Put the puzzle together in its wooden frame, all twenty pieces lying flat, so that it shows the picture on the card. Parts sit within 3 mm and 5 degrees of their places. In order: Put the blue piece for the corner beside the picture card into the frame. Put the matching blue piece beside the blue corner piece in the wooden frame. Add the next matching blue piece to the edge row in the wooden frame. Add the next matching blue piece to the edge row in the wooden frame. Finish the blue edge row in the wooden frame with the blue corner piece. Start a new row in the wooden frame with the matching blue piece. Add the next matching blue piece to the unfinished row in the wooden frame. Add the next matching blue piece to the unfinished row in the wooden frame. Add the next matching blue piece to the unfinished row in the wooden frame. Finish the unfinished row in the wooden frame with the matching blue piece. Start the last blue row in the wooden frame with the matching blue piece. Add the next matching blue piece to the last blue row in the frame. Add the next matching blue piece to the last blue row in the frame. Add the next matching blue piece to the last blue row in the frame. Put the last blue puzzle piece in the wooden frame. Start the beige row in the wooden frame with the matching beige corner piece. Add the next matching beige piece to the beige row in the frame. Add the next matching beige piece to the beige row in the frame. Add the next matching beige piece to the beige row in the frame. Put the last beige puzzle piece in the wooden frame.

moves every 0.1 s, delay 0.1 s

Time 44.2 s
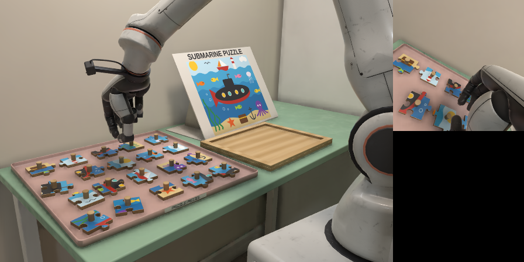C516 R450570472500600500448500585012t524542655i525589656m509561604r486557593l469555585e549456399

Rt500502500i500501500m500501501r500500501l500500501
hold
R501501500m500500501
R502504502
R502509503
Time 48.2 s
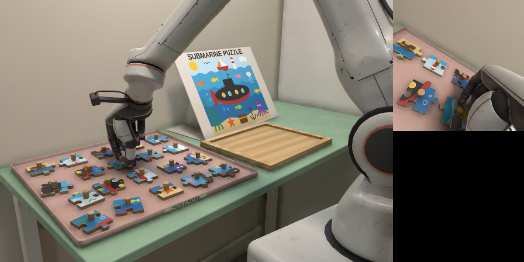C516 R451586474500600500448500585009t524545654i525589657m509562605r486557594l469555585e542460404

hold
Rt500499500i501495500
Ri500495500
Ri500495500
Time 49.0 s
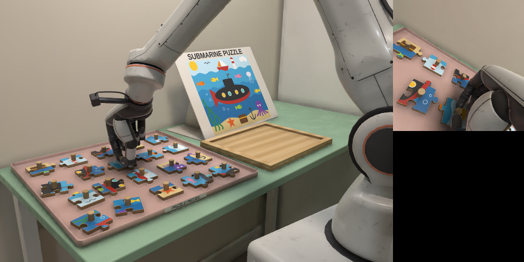C516 R451586474500600500448500585003t524545654i526578657m509561605r486557594l469555585e542460404

R502489500t500507498i500498497m500500496r500500496l501501497
R504482502500497500500t501508498i501496497l501501496
R508477504500494500500m500500495r500500496l501501496
R513478506499492500500t501506498i501494498m500500495r500500496l501501496
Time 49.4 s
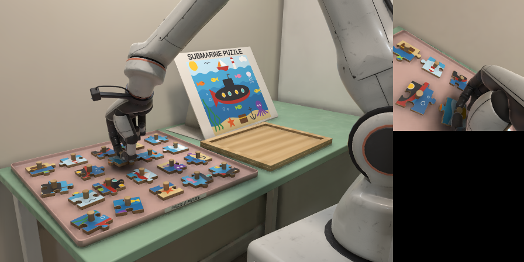C516 R452581475500600501445500584000t524548654i527578656m509562601r486557590l470556582e546458402

R517482508499490501500r500500496
R518489509499489501500m500500496r500501496l500501497
R517492509499489500500m500500496r500501496l500501497
R516495509499489500500
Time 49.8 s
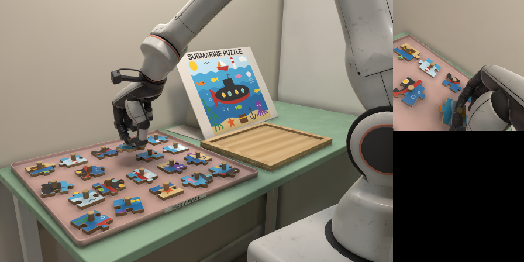C516 R458575477500600500435500576000t524548654i527577657m509562596r486557586l470557578e552456401

R516496509500490501500m500500496r500501496l500501497
R516497509500490501500
R516498508500490500500m500501497r499502498l500501497
R516499508499489500500
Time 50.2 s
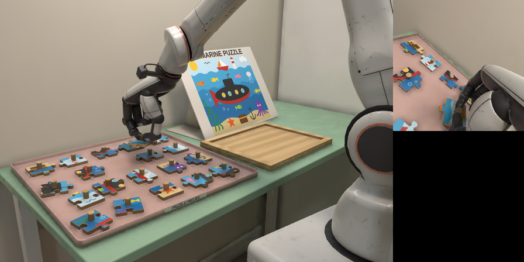C516 R464573481500600500424500565000t524548654i526577657m509562591r486558581l469559574e556455402

R518499509499488501500m500502498r499502499
R520499511500486501500
R522499513500485501500
R526499515499482501500
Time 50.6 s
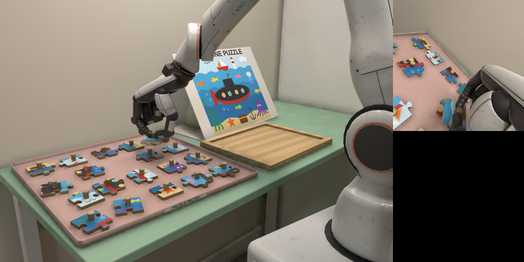C516 R472573486499600500413500550001t524548654i526577657m509564589r486560580l469559572e558455405

R532499518499479501500
R537499521500476501500
R541499523500473501500
R545500525499470500500
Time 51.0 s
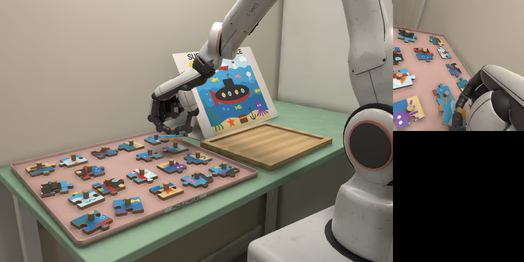C516 R485573493498600500402498521001t524548654i526577657m509564589r486560580l469559572e560457412

R546501526498469500500
R545502525498470500500
R543505523499472500500
R538509520499476499500
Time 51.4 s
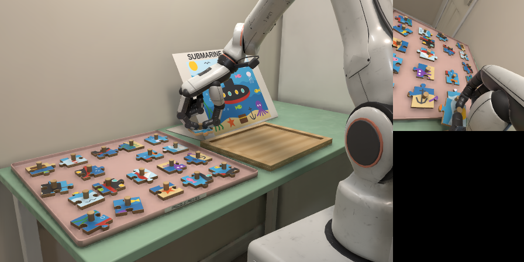C516 R503573504496600499403496476001t524548654i526577657m509564589r486560580l469559572e562464429

R531514516499480498500
R520515510499487498500
R510513504499494498500
R504509500499498498500
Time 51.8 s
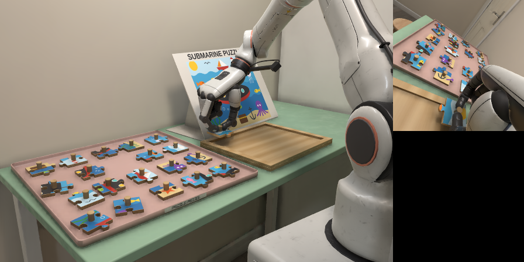C516 R516578511496600498414495449001t524548654i526577657m509564589r486560580l469559572e563474441

R501505499
hold
hold
hold
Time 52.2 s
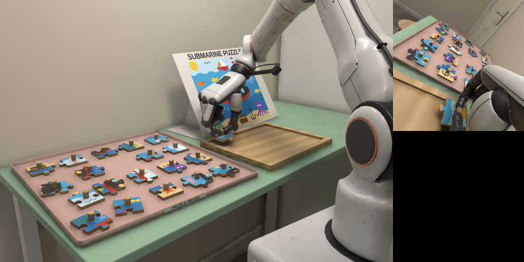C516 R517580511497600497415496447001t524548654i526577657m509564589r486560580l469559572e563475443

hold
hold
R500499499
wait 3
R502501498500501501500
R504502498499502502500
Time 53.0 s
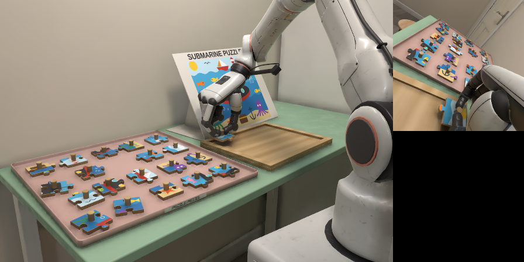C516 R517581511497600497415496447001t524548654i526577657m509564589r486560580l469559572e563475443

R504502498499502502500
R503502498499502501500
R502503498
R501503499
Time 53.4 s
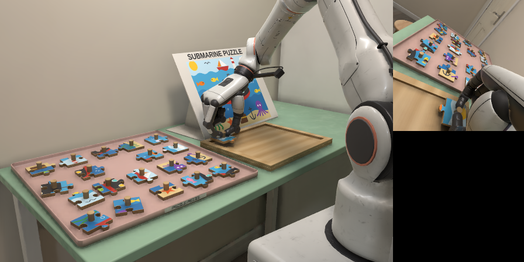C516 R518582511495600495414493450001t524548654i526577657m509564589r486560580l469559572e564475443

R500503499
R500504499
R500504499
R500504500
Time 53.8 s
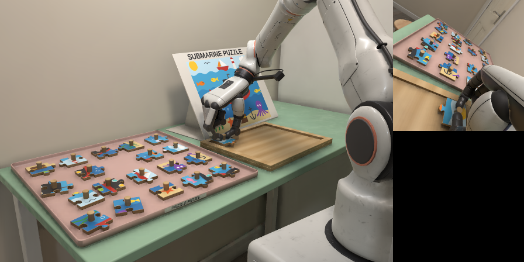C516 R518584511495600495414493450001t524548654i526577657m509564589r486560580l469559572e564476444

R500502500
hold
hold
R498499498
R495499498t501504499i500496498r500501499
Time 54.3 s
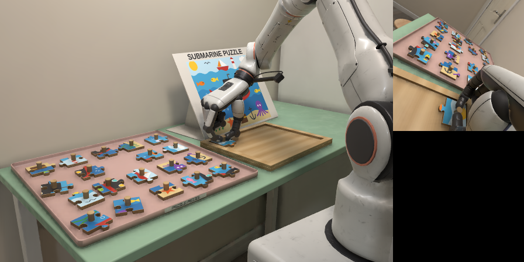C516 R518585511495600495414493450001t524548654i526577657m509564589r486560580l469559572e564476444

R496498499t500501499i500498499r500500499
Rt500499500i500501500r500499500
R501498499t500499500i500501500r500500501
R501498499t500499500i500502500
